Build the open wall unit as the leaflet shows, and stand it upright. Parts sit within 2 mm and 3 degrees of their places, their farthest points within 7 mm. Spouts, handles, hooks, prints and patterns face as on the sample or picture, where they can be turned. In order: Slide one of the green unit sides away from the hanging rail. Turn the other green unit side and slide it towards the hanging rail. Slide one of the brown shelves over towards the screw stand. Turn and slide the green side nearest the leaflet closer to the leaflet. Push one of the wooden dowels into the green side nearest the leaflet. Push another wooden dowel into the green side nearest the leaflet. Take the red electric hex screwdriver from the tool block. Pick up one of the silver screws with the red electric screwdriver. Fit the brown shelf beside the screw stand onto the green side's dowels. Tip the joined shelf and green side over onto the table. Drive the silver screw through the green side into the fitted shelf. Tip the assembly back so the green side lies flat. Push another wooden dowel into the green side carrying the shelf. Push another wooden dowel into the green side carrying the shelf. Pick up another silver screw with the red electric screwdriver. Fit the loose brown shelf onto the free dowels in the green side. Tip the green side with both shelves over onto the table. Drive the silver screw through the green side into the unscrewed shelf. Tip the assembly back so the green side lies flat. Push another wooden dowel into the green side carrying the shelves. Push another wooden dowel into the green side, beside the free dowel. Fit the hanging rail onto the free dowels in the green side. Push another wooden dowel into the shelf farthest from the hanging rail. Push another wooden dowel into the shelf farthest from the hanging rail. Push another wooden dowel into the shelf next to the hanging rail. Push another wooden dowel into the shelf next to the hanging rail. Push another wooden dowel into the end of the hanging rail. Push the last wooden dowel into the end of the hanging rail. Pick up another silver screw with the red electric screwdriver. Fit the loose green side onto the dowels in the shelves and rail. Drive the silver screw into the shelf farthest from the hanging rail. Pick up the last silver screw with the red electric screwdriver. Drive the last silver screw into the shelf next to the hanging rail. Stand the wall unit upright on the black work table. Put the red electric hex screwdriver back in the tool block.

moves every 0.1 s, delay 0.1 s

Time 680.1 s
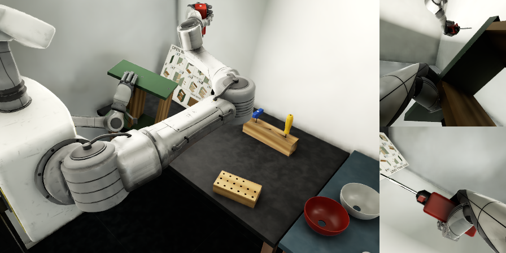C537 R517585545572502569432483572000t518543628i524556631m506550630r489556629e527597410 L433662557514487598474595516010t517461633i525435636m507436637r489435630e339669486

R498497497t501518494 L499496498t505465483m499509496
Rt501518494 Lt505465482
Rt501518494 Lt505465482
Rt501518494 Lt505465482
R500497495t501518494 Lt505465482
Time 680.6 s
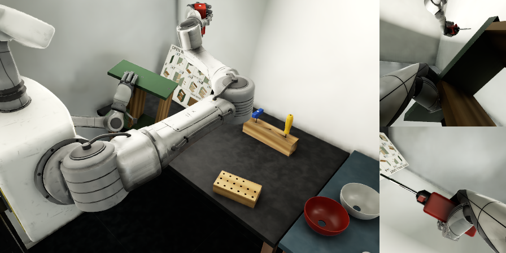C537 R516585545572502569432483572000t518543629i524556631m506550630r489556629e527597410 L433663557514487598474595516010t517461633i525435636m506435637r489435630e339669486

R500496493t501519494 Lt505465483
Rt501519494 Lt505465483
Rt501519493 Lt505465482i498517493
Rt501519493 Lt505465482
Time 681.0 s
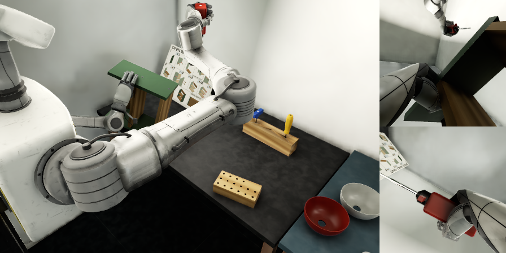C537 R516585544572502569432483572000t518543629i524556631m506550630r489556629e527597409 L433663557514487598474595516010t517461633i525435636m506435637r489435630e339669486

Rt501519493 Lt505465482i498516494
Rt501518494r500497499 Lt505465482
Rt501518494 L505495496501500502500t505465482m500508496
Rt501518494 L511493494502501504500t505465482
Rt501518494 L520491490503502507500t505465482
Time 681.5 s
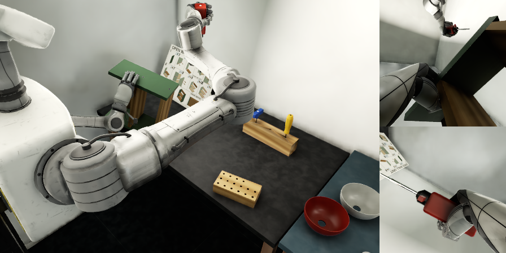C537 R516585544572502569432483572000t518543629i524556631m506550630r489556629e527597409 L434662557514487598472594517010t517461632i526435636m506435637r489435630e339669486

Rt501518494 L527490488503502509500t505465482m500509496
Rt501519494 L533490486503502511500t505465482
Rt502519493 L537491484504502513500t505465482r499503499
Rt502519493 L539494482504503514500t505465482
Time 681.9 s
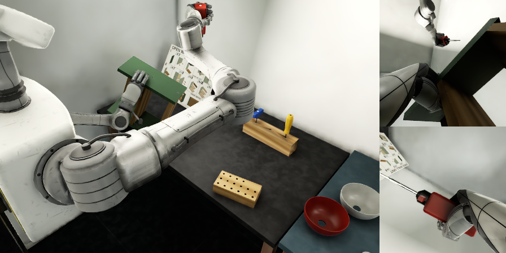C537 R516585544572502569432483572000t518543629i524556631m506550630r489556629e527597409 L447659552519486597459589521010t517460632i526434636m506435637r489435631e343668488

Rt502519493 L540496482503503515500t505465482
Rt502518494 L539499483503503515500t505464482r500503499
Rt502518494 L539502483503503514500t505465482
Rt502518494 L539504483503503514500t505465481r500503500
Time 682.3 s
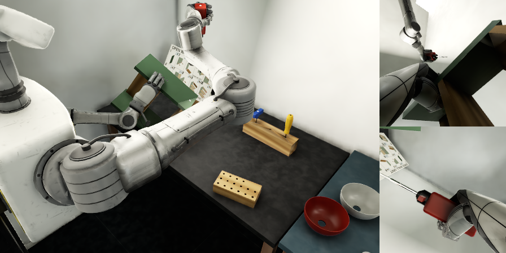C537 R516585544572502569432483572000t518543628i524556631m506550630r489556629e527597409 L465658546524485596441576527010t517459632i527433637m506434637r488434631e351668491

Rt502518494 L538507483502502514500t505465481r500503499
Rt502518494 L537510484502502514500t505465481
Rt502518494 L537512484502502515500t504465481
Rt502518494 L536515485501502515500t504465481
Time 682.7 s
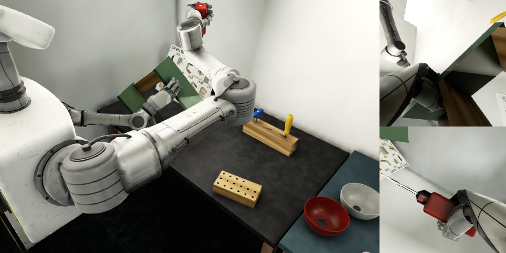C537 R516585544572502569432483572000t518543629i524556631m506550630r489556629e527597409 L482662539529486595427561531010t517458632i527433637m506433637r488432631e361670492

Rt502519494 L534517486501502514500t504466481r500503499
Rt502519494 L533519486501501514500t504466481m500512495
Rt502519493 L532521487501501515500t504466481
Rt502519493 L531523487501501515500t504466481
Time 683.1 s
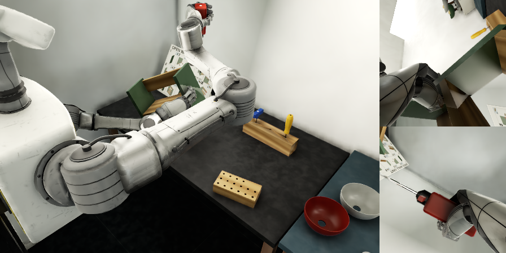C537 R516585544572502569432483572000t518543629i524556631m506550630r489556629e527597410 L499670533533489594416543535010t517458632i527432637m507432637r488432630e373672490

Rt502519493 L530524488501501514500t504466481
Rt502518494 L529525488500500514500t504466481
Rt502518494 L527526488500500514500t504466481r500503499
Rt502518494 L524526489501500513500t504466481e528502490
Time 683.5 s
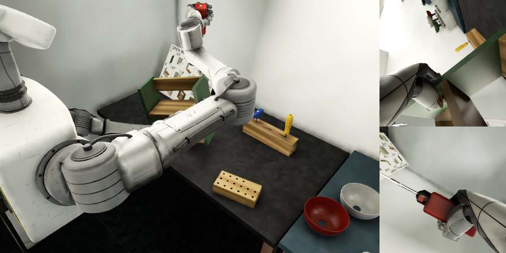C537 R516585544572502569432483572000t518543628i524556631m506550630r489556629e527597410 L513682528536494593409522536010t517458632i527432637m507432637r488431630e384675485

Rt502518494 L520524491500499512500t504466481e526501490
Rt502518494 L515519493500499510500t504466481r500503500
Rt502518494 L510514495499499507500t504466481
Rt502518493 L506509497499499505500t504466481
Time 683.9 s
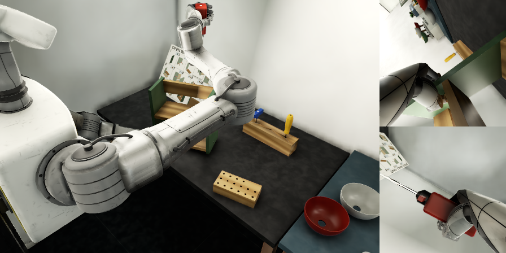C537 R517585544572502569432483572000t518543629i524556631m506550630r489556629e527597410 L522693525537497593407505537010t517458632i527432637m507432637r488431630e394676481

Rt502519493 L504505498499499503500t504466481r500504499
Rt502518494 L502503498499499502500t504466481m499512496
L501503498498499502500t504466481
L501504498t504466481m499512497
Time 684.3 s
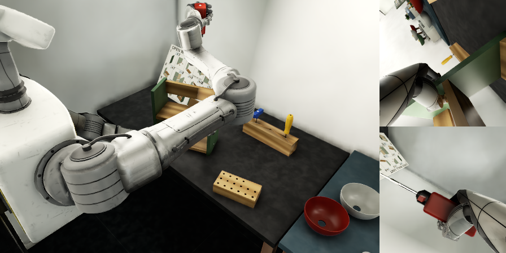C537 R516585544572502569432483571000t518543628i524556631m506550630r489556629e527597410 L523695524536498593407501536010t517458632i527433637m507432636r488431630e398676479

L501504498t504466481
L501504498498500501500t504466481
Lt504466481
Lt504466481m500511496
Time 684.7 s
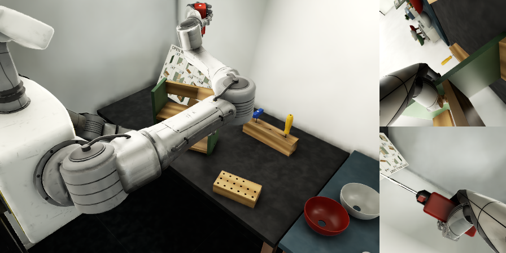C537 R516585544572502569432483571000t518543629i524556631m506550630r489556629e527597410 L524695524536499593407501536010t517459632i527433637m506433637r488432630e399676479

L500498499500500500500t504466481
Lt504466481
Lt504466481
Lt504466481m499511497
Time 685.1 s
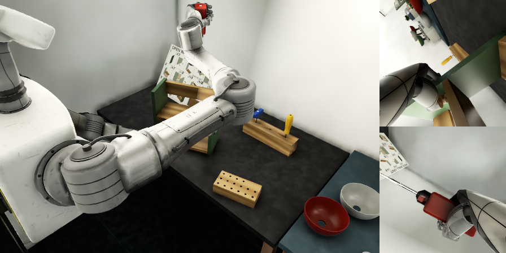C537 R516585544572502569432483572000t518543629i524556631m506550630r489556629e527597410 L524695524536498593407500536010t517458632i527433637m507432637r488432630e399676479

Lt504465481
L499497498t504465480
L500497498500500500500t504465480
Lt504465480
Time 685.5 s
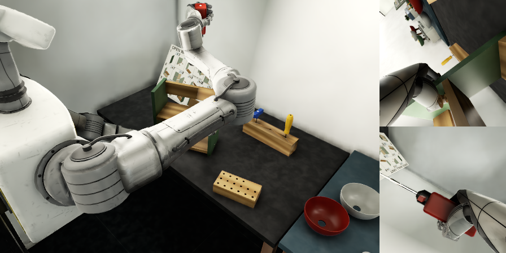C537 R516585544572502569432483572000t518543629i524556631m506550630r489556629e527597409 L524695524536498593407500536010t517458632i527433637m506432637r488431630e398676479

Lt504465481
L499498498t503469484i497517494m500510497
Lt501485494i498508498m500505499r500501500
Lt500501500i499500500m500501500r500499500
Li500499500m500499500
Lr500499500
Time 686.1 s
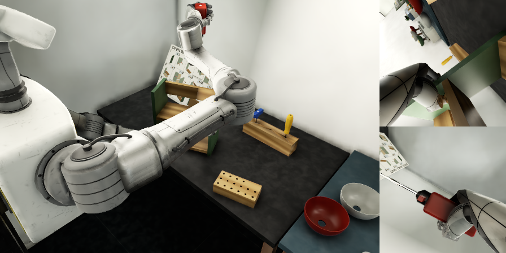C537 R516585544572502569432483572000t518543629i524556631m506550630r489556629e527597409 L524695524537498593407500537012t517460632i527432637m506432637r488431631e398676479

Ri498491497r500496498 Lt500500499i500499500m500499500r500499500
L500498499t500501500i500498500m500498500r500498500
Lt499505500i500495499m500495499r500494500
Rt503518493i498490496r500499499 Lt498511501i499493499m500494499r500490500
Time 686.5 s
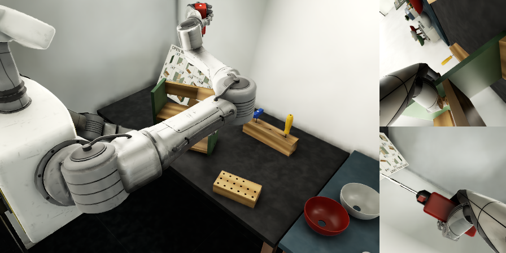C537 R516585544572502569432483572000t518543629i524557632m506550630r489554628e527597410 L524695524536498593407500536017t517462632i527430637m506430637r488429631e398676479

Lt497515501i498492499m500493499r501488501
Lt498513501i499493499m500493499r501489501
Lr501494500
Lt500502501i500498500r500499500
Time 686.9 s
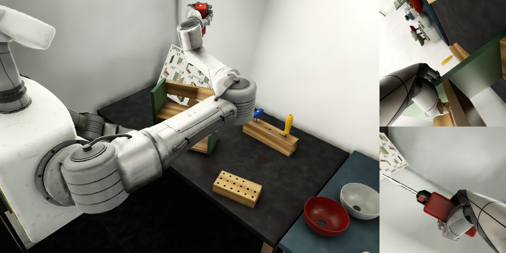C537 R516585544572502569432483572000t518544628i523557632m506550631r489555628e527597410 L524695524536498593407500536041t514478634i525420635m506421636r489415631e399676479

hold
Lr500502500
L498499494499499501500r500502500
Rt503517494r500500501 L496499487498499501500r500503500
L492499477t500501500r500503500
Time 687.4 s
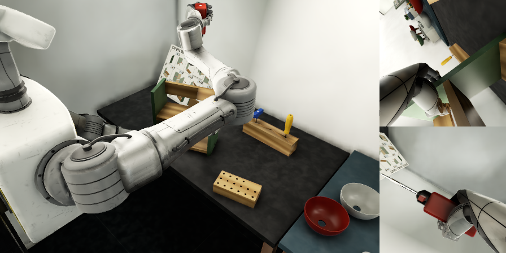C537 R516585544572502569432483572000t518544628i523557632m506550631r489555628e527597410 L524695523536500593407500536043t514479634i525419636m506419635r489416631e398676478

L488498468
Rt503517494i499489496r500497499 L485498461
L483499457
L485499454501502500500
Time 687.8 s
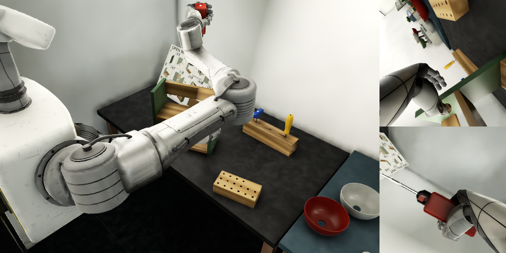C537 R516585544572502569432483571000t518544628i523557632m506550630r489555629e527597410 L519695509536501593407500536044t514479634i525419636m506419635r489418631e393683471

L489498454501505500500
L494498454500507500500
L498499453500508500500
L501499452500508499500e499505490
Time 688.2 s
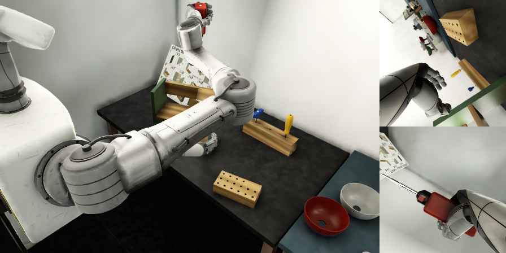C537 R516585544572502569432483572000t518544628i523557632m506550630r489555629e527597410 L515695489543501590410500543044t514479634i525419636m506419635r489418631e386689463

L501499452500507499500e501504490
L501499457500506500500
L501498463500506500500
R499498498t502517495 L500498470500505500500
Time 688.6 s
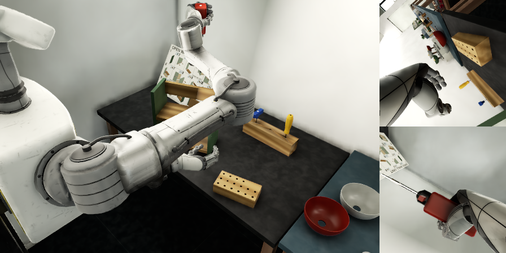C537 R516585544572502569432483572000t518544628i523557632m506550630r489555629e527597410 L517695469552501585415500552044t514479634i525419636m506419635r489418631e385691457

L499499479500503500500
Rt502517494 L500500488
Rt502518494 L500499495500501500500
Rt502518494
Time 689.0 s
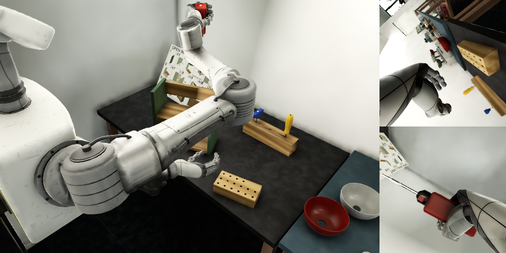C537 R516585544572502569432483572000t518543628i523557632m506550630r489555629e527597410 L517695461555501583417500555044t514479634i525419636m506419635r489418631e385692454

hold
Rt502518494
Rt502518494
Rt502518494 L500499499
Rt502518494
Rt502518494 L500499499
Rt502518494
Rt502518494
Rt502518494
Rt502518494 B501500500
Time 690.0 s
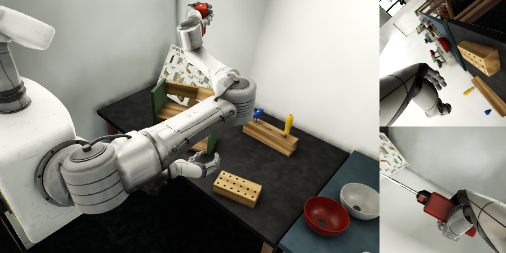C537 R516585544572502569432483572000t518543629i523557632m506550630r489555629e527597410 L517695461556501583417500556044t514479634i525419636m506419635r489418631e385692454

Rt502518494 B505500500
Rt502518494 B512500500
Rt502518494 B520500500
Rt502518494r500499500 B528499500
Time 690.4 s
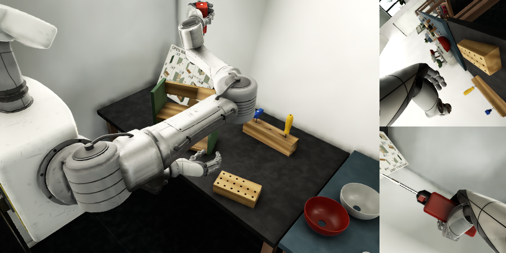C537 R518584545572502569432483571000t518543629i523557632m506550630r489555629e529597411 L519694463556501583417500556044t514479634i525419636m506419635r489418631e387692456

Rt502518494 B535499501
Rt502518494 B540499501
Rt502518494r500498499 B544499501
Rt502518494 B548499501
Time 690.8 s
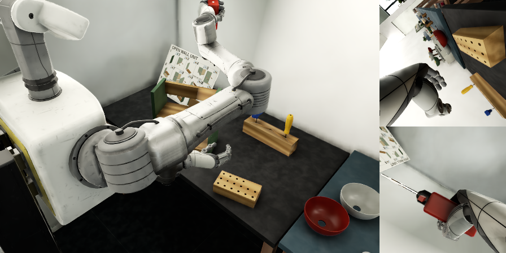C537 R530585558572502569432483571000t518543629i523557632m506550630r489556629e539597422 L531695475556501583417500556044t514479634i525419636m506419635r489418631e397692466

Rt502518494 B550499501
Rt502518494 B551499501
Rt502518494 B551499501
Rt502518494r500499500 B550499500
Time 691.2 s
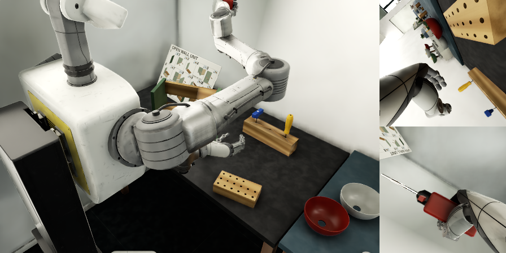C537 R545585573572502569432483571000t518543629i523557632m506550630r489555629e554597437 L546695491555501583417500555044t514479634i525419636m506419635r489418631e412692481

Rt501518494 B548499500
Rt501518494 B544500501
Rt501518494 B539500501
Rt501518494r500498499 B534499501
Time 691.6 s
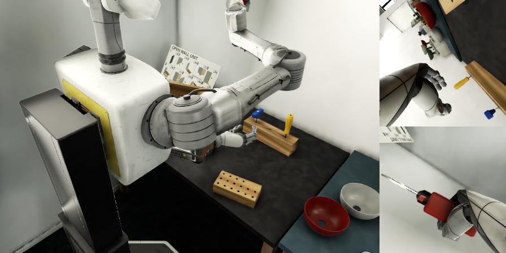C537 R559585588572502570432483571000t518543629i523557632m506550630r489556629e569597452 L561695506555501583417500555044t514479634i525419636m506419635r489418631e427692496

Rt501518494 B528499500
Rt501518494 B520500500
Rt501518494r500499500 B512500500
Rt501518494 B505500500
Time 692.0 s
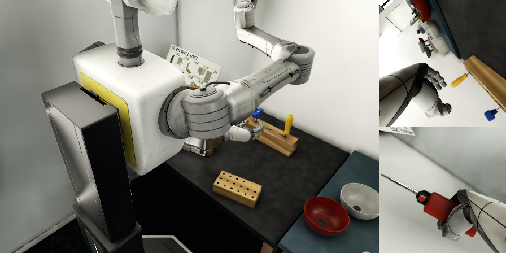C537 R567585596572502570432483571000t518543629i523557632m506550630r489555629e578597461 L569695514555501583417500555044t514479634i525419636m506419635r489418631e436692505

Rt501518494
Rt501518494
Rt501517494
Rt501517494
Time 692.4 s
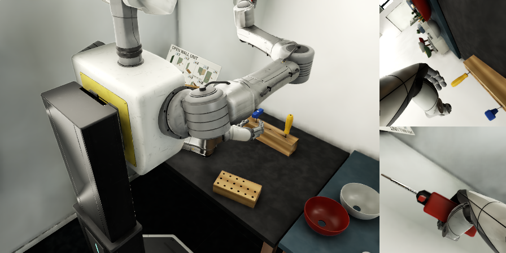C537 R566584596572502570432483571000t518543629i523557632m506550630r489556629e579597462 L568695514555501583417500555044t514479634i525419636m506419635r489418631e436692506

Rt501517494
Rt501517494r500498499
Rt501517494
Rt501517494
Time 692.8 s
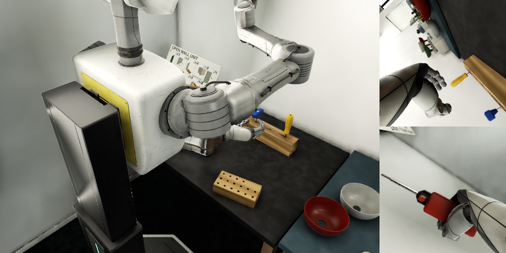C537 R567585596572502570432483571000t518543628i523557632m506550630r489555629e579597462 L569695514555501583417500555044t514479634i525419636m506419635r489418631e437692506

Rt501517494r500499500
R500500498t501517495 L499498499
R502505495499501500500t501517495 L498490498500501499500
R506512491499502501500t501517494 L496482496500502498500
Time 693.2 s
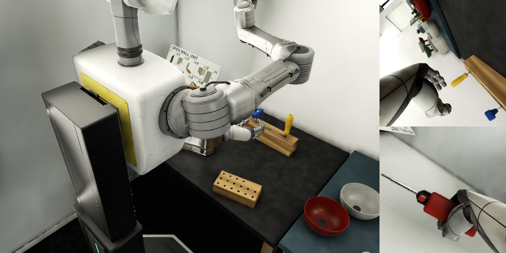C537 R567585596572502569432483571000t518543629i523557632m506550630r489556629e579597462 L568694514555501583417501555044t514479634i525419636m506419635r489418631e437692506

R510520486499504501500t501518494 L489475490500504497500
R513527482498505501500t501518494 L482471483501505496500
R515533479498505500500t501517494 L475472475501506495500
R517536477498506500500t501517494e510522485 L468476469500506494500
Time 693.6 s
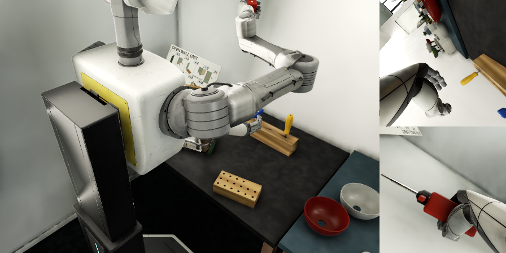C537 R573596590576504565436484575000t518543629i523557632m506550630r489556629e582602458 L563683508561498579421504561044t514479634i525419636m506419635r489418631e432693507

R518537477498506501500t501517494i500489496e509521485 L465480466500506494500
R518537478497506501500t500517494e508522485 L464482465501506495500e473502498
R517538478497507501500t500517494i499490496e506523485 L465482465501506495500e475501498
R518538478498507501500t500517495i498491497r500498499e505522485 L466483466501506495500e475500496
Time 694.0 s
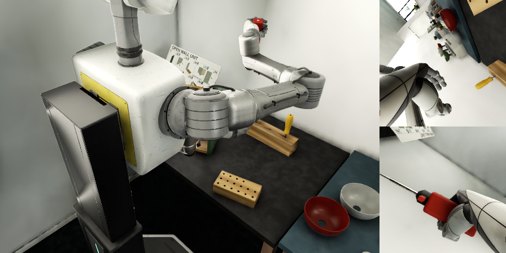C537 R581613580581506558443487581000t518543628i525557632m506550630r489556629e587612451 L549675493568493573428510568044t514479634i525419636m506419635r489418631e420694505

R518538478498506501500t500517495e505521485 L469485469501505495500e478500496
R518538477497506501500t500517494e504521485 L473487473500504495500e482500497
R518537477497507501500t501518494i498490496r500499500e503521484 L480490480500503496500
R518537478498507501500t501518494e501521486 L486493486501502498500
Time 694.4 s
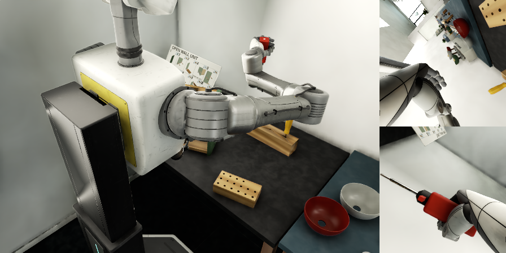C537 R590631570586509550451489587000t518543629i524557632m506550630r489556629e590622443 L536668481572489568434515573044t514479634i525419636m506419635r489418631e410694503

R518538478498506501500t500517494e501520486 L493497492501501499500
R518538478497506501500t500517494i499490496r500498499e500521485 L497499497
R518538478497507501500t500517494e499519486
R518537478498507501500t500517495e499517487
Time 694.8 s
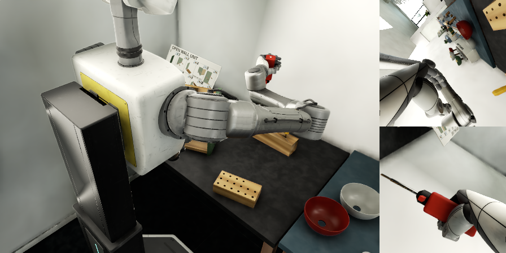C537 R599648561590511541460492591000t518543628i524557631m506550630r489556629e590631436 L534667478573487567435515574044t514479634i525419636m506419635r489418631e407694502

R518537478498506501500t500517495e498518487
R517537478497506501500t500517494r500499500e497518488
R516535480497506501500t501518494e496516490
R513533483498505501500t501518494i499491497e496515492 L499499499
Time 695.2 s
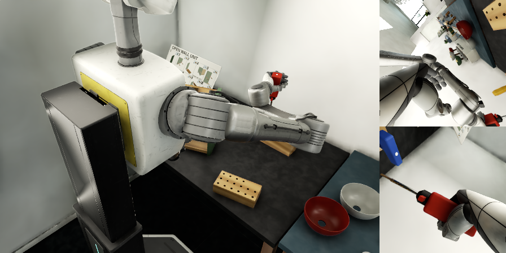C537 R607665551594513532469495595000t518543629i524557631m506550630r489556629e590639430 L534667478573487567435515574044t514479634i525419636m506419635r489418631e407694502

R508526489t500517494e495513496
R503520494t500517494r500498499e495510500
R500514497499501500500t500517494e495507502
R499510499t500517495e496505503
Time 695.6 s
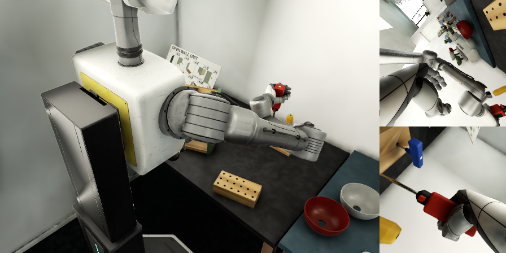C537 R611677547595514528472496596000t518543628i524557632m506550630r489556629e588645427 L534667478573487567435515574044t514479634i525419636m506419635r489418631e407694502

R499506500500500501500t500517495e497503503
R499504499t500517494r500499500e498502502
Rt501518494
Rt501518494
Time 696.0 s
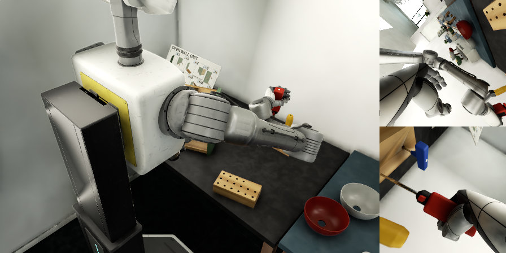C537 R611680547595514528472496596000t518543629i524557632m506550630r489556629e587647427 L534667478573487567435515574044t514479634i525419636m506419635r489418631e407694502

Rt501517494
Rt501517494r500498499
Rt501517494
Rt501517495
R498498500t501517495
R497499502t501517494r500499500
Rt501518494
R498498501t501518494
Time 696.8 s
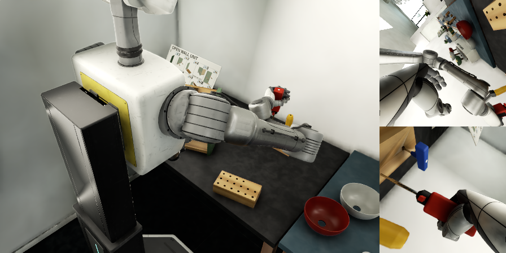C537 R611680548595514528472496596000t518543629i524557632m506550630r489556629e586647428 L534667478573487567435515574044t514479634i525419636m506419635r489418631e407694502

Rt501517494
Rt501517494
Rt501517494
Rt501517495
Rt501517495
Rt501517494
Rt501518494
Rt501518494
Rt501517494
Rt501517494
Rt501517494
R499499499t501517495
R499503497t501517495r500498499
